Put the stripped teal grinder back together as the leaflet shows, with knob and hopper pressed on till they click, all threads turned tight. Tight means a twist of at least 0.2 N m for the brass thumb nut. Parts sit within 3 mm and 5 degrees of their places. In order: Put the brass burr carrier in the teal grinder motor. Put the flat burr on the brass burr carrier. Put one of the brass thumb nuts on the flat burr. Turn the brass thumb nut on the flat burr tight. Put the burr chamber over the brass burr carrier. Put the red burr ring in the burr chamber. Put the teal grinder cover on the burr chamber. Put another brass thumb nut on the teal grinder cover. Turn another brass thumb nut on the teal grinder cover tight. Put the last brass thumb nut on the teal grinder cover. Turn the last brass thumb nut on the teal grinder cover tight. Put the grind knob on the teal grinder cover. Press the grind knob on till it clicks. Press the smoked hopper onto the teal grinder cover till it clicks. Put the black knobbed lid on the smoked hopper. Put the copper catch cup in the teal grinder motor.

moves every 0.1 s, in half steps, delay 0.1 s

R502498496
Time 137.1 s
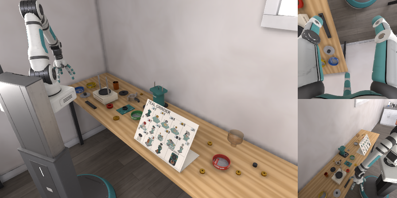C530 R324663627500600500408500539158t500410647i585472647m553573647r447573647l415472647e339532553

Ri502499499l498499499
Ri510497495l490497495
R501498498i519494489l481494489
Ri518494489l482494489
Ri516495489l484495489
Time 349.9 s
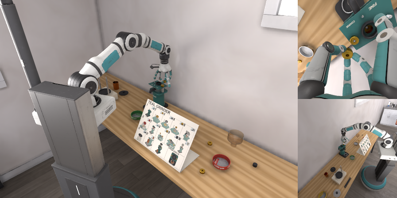C530 R524677620500600500582500557021t500482646i589471645m511515646r489515646l401468640e464577546

hold
hold
hold
R498498499
R492498514
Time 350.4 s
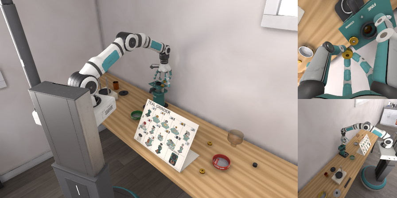C530 R523678620500600500582500557021t500482646i589471645m511515646r489515646l401468640e464578546

R483496532
R475494550500496500500
R468490562
R458492571500496500500
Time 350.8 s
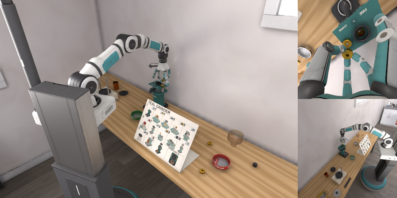C530 R519677629500600500581500559021t500482646i589471645m511515646r489515646l401468640e462585551

R453496574501494498500
R453508561
R460518544
R475524524
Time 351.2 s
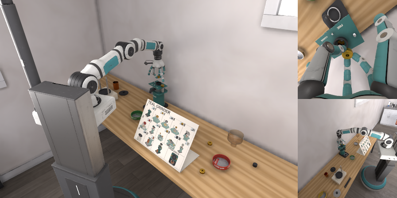C530 R510678644501600500579500561021t500482646i589471645m511515646r489515646l401468640e457599558

R488524508
R496514498
hold
hold
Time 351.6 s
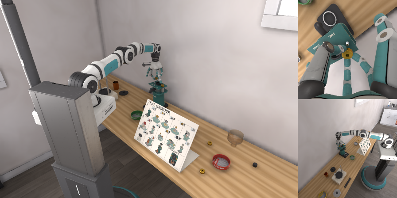C530 R508682646501600500580500561021t500482646i589471645m511515646r489515646l401468640e457603559

hold
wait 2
R498498495
hold
hold
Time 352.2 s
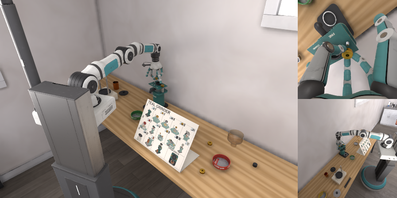C530 R508682646501600500580500561021t500482646i589471645m511515646r489515646l401468640e457602559

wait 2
R495500496
R492502494
R489502495
R489502495
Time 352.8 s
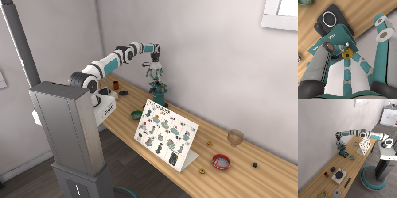C530 R506683646500600500580500561021t500482646i589471645m511515646r489515646l401468640e456600559

R490504498
R491504496499500502500
R493506495
R497508497
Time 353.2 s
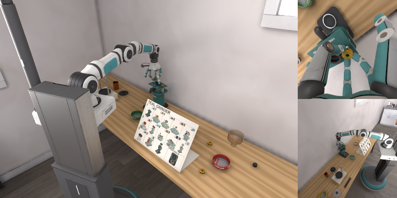C530 R505684646500600500580500561021t500482646i589471645m511515646r489515646l401468640e456599559

R499508497
R500504496
R500502496
R500504496
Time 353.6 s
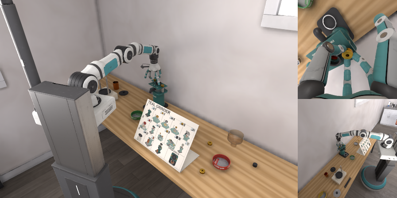C530 R504686646500600500580501561021t500482646i589471645m511515646r489515646l401468640e456601559

R500506496
R499508497
R499508497
hold
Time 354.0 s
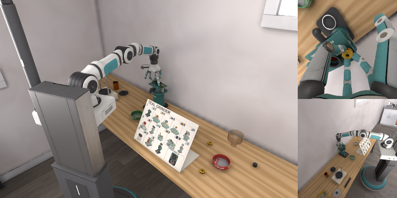C530 R504688646500600500580500561021t500482646i589471645m511515646r489515646l401468640e456602559

hold
R500500496500540500500t500517490i501500500m491487491r508488493
R500500496500572500500i502500499l499500499
R500500496500554500500t500506497i501500500m497496498r503496498l499500500
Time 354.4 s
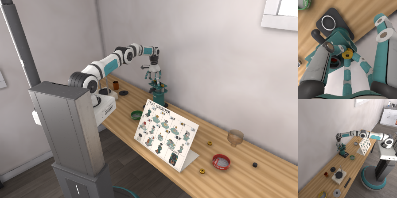C530 R504689646500600500590500544021t500482646i590471645m511515646r489515646l400468640e456603559

Rt500499500i499500500m500501500r500501500
Rm500501500r499501500l499500499
Rt500499500m500501500
Rt500499500m500501500r499501500l501500501
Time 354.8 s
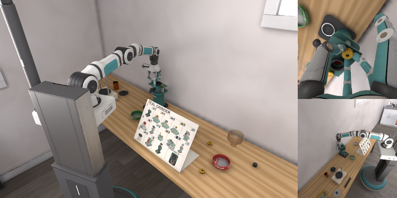C530 R504689646500600500596500529024t500480646i589471645m512516646r488517646l401468640e456603559

Rt500497500m502502500r498502500l500499500
Rt500496500m502503500r498503500l501500501
Rt500497500i502499499r499502500l499500500
Rt500498500i511497494r499501500l494498496
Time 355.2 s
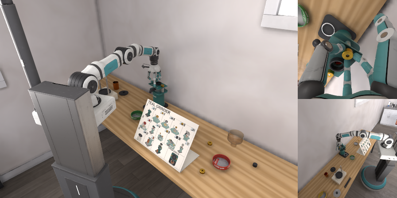C530 R504689646500600499595500530030t500477646i589471645m514519646r486519646l401468641e456603559

Ri518495490m501501500r499501500l491497493
R500490496t500499500i516495490l494498495
R500480496502498501500i511496492l491497492
R500474496502484501500i507498494
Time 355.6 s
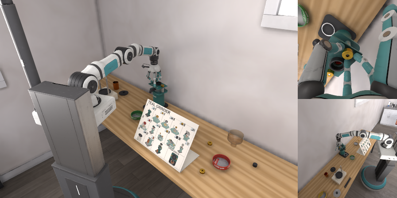C530 R504688646500600500595500530033t500475646i606466635m515520646r485520646l394466635e456601559

R500474496500468500500t500501501i506498495m499499501r500500501l494498495
R499480497500450500500t500504501m497496501r502497501
R499492497500436500500t500508500m495494500r505494500
R499498497500432500500t500510500m494492500r506491500
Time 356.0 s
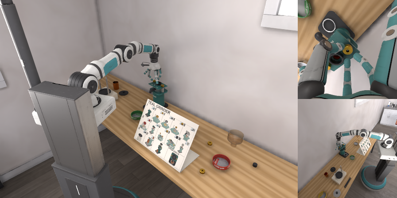C530 R504684646499600500586500551032t500476647i613463629m514519647r486520647l387463629e456599559

R500500496500430500500t500506500r506491500
R500498496500430500500t500505500m496495500r503495500
R500498496501430498500t500502499m499498499r501499499
R499498497500428500500t500510495i498501502m494492495r505493495l501501501
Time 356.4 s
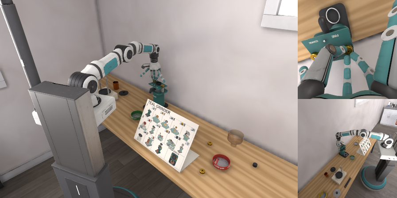C530 R504684646500600500544500590011t500486647i613463629m508511647r492511647l387463629e456599559

R499498497500428500500t500502500i499500500m499498500r502498500l500500499
R500498496502430501500t500505497i499500501m497495497r503496497l501500500
R500498496502438501500t500513492i497501503m491489492r509490492l504501504
R500508496500470500500t500498502i501500499m500501501r500501501l499500499
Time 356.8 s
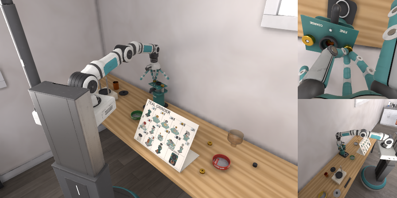C530 R504684646500600500498500600004t500491645i612464630m507508646r493508646l389464630e456599559

R499516497500512500500
R499512497500558500500r500503502
R500508496500590500500i504499496m499504501l496499496
R500508496500602500500t500497501i504499496m499505501l496499496
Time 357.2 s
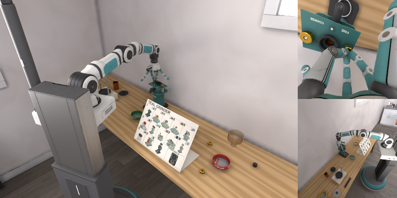C530 R504685646500600500503500600002t500492645i609464632m507505646r493506646l391465633e456600559

R500508496500606500500t500496502m499505502
R500508496499608502500m499505502l496498496
R498508495499606502500t500495502m498506502
R498508495500606500500
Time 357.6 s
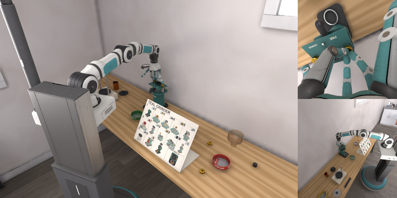C530 R504685646500600500572500570002t500491645i610465632m507506645r494507645l390465632e456600559

R500508496500606500500t500495502m498507502l497499497
R500508496499606502500t500495503m498507503
R500506496499600502500m499507503
R500498496500564500500m499507503
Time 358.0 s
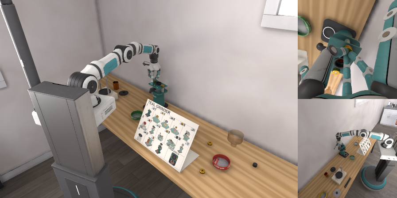C530 R504685646500600500600500490004t500490646i610465632m506507646r493507646l388463630e456601559

R500492496500518500500t500495503m499508503
R500492496500462500500m499505501
R500494496500418500500t500501500m500499500
R500494496500400500500t500503498m500496498
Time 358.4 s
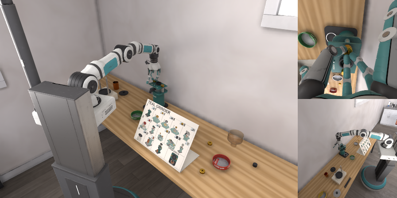C530 R504684646500600500600500493011t500485649i610465632m506513648r492509647l388463630e456599559

R500496496500396500500t500503498
R500498496500394500500t500502499
R499498497500394500500
R499498497500396500500
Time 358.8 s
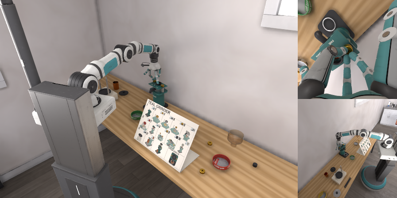C530 R504684646500600500582500558007t500488647i610465632m507510647r493509647l388463630e456599559

R498498495500396500500
R498498495500396500500
R499498497500394500500
R499498497500418500500
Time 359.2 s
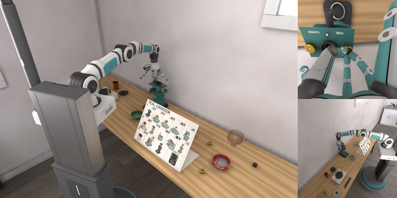C530 R504684646500600500508500600007t500489647i610465632m507510647r493509647l388463630e455599559

R500498496502460501500
hold
R500498496500500500500
hold
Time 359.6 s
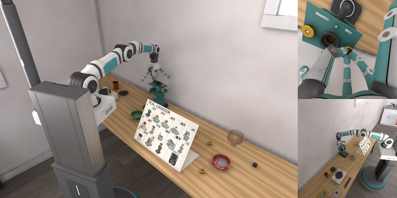C530 R504684646500600500480500598007t500489647i610465632m507510647r493509647l388463630e456599559

hold
R499508497500512500500
R499516497500528500500
R500512496500560500500
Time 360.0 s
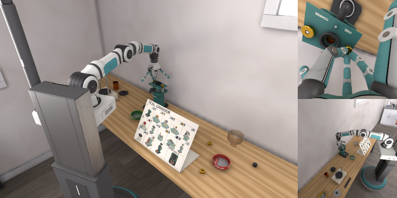C530 R504685646500600500486500599007t500489647i610465632m507509647r493509647l388463630e456600559

R500510496500590500500
R500510496500602500500
R499510497500606500500m499499500
R499510497499606502500
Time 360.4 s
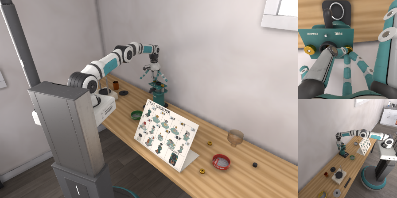C530 R504685646500600500548500588007t500489647i610465632m507509647r493509647l388463630e456600559

R500510496499606502500m498499500
R500510496500606500500
R500510496500606500500
R500510496500606500500
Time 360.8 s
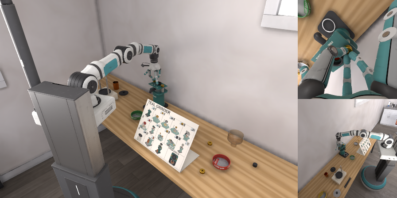C530 R504685646500600500596500528006t500489647i610465632m507509647r493508647l388463630e456601559

R500508496500598500500
R500500496500562500500m498501500
R500494496500516500500
R500492496500462500500
